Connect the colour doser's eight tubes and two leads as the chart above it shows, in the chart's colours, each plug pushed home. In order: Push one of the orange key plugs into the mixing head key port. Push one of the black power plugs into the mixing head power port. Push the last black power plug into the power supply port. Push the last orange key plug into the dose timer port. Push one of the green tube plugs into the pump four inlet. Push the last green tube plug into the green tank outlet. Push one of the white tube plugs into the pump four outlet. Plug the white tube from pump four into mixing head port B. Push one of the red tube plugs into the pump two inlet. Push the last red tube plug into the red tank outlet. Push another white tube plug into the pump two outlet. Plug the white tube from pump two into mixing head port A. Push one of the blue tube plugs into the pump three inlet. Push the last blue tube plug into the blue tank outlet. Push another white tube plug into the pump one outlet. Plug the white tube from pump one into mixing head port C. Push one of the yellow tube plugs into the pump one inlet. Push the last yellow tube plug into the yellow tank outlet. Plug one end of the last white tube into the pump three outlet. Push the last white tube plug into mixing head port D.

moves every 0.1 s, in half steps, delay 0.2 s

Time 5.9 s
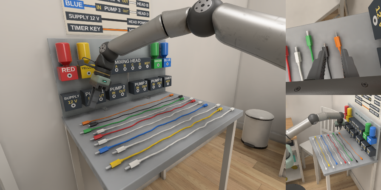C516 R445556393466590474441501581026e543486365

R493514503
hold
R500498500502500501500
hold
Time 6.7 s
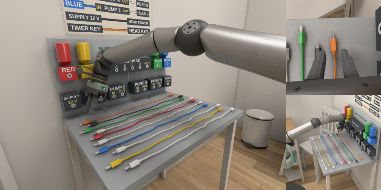C516 R443561394468590472434500575026e539494365

R487536491500502500500
R487532491
R491524491
R495514497
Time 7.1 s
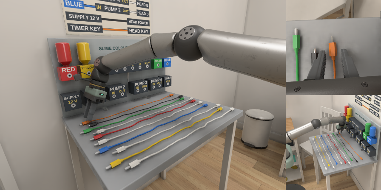C516 R440569391468590472435500576026e536498364

hold
R500500500
R500500500500500500474
hold
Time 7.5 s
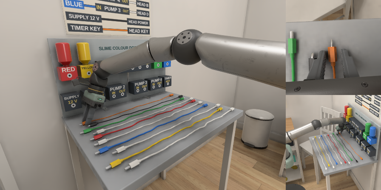C516 R439570391468590472435500576026e536499364

hold
hold
R500496500500502500500
R502476501500508500500
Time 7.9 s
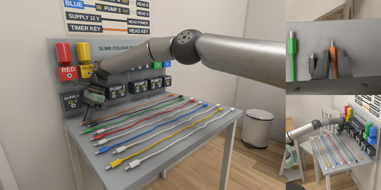C516 R439570391468590472435500576014e536499364

R505452503500514500500
R517430507501524498500
R528416509500530500500
R541408511500532500500
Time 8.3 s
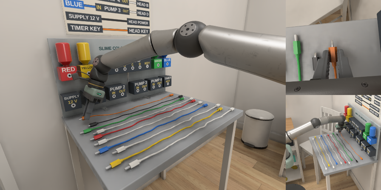C516 R441561392465591477445500583014e540489364

R553412515498534499500
R561418518498534499500
R566424524500534500500
R569434531500536500500
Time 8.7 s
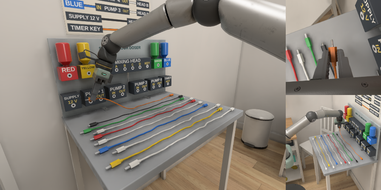C516 R452541395460591486468500595014e553468360

R575444540500536500500
R581456549498534499500
R584464554498534499500
R584470558500534500500
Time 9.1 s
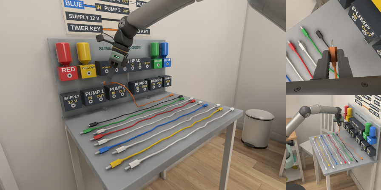C516 R469529404458591498495500600014e566454355

R584472558501534498500
R585474557501534498500
R586474558500536500500
R589476562500536500500e537482489
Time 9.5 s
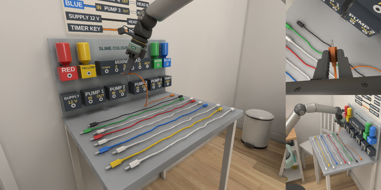C516 R488522416459591509522500598014e575446350

R587482561498534499500
R586490562500536500500
R585496564500536500500
R578506567501534498500
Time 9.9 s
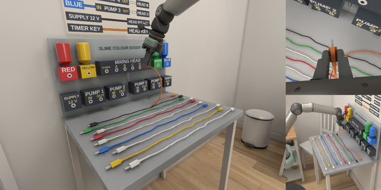C516 R507518430463591520548501588014e583443348

R565512567501534498500
R533514567500534500500
R503514566500530500500
R478514556501524498500
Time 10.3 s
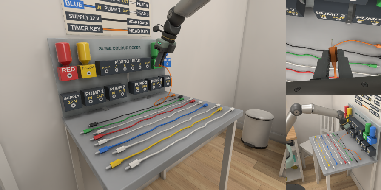C516 R521520445469591529570501572014e583445352

R473508542503520500500
R481504523
R493502507500502500500
R500498500
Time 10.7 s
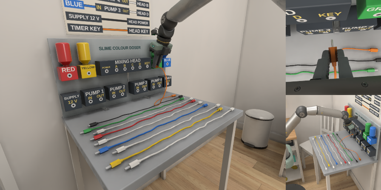C516 R517522454474591533579500561014e576452357

hold
R499500502
R489500516500502500500
R478500528498504499500
R475502532498504499500
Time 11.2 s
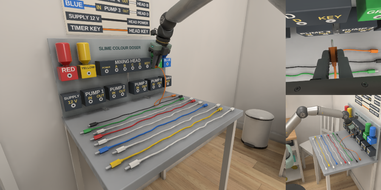C516 R516522455474591533579500561014e575453359

R479500527
R482498522
R483500520
R482498522
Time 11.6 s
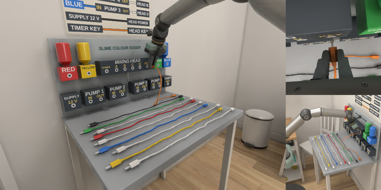C516 R512522461476591533581500559014e570461364

R485498521
R486498520
R492498511
R497498505
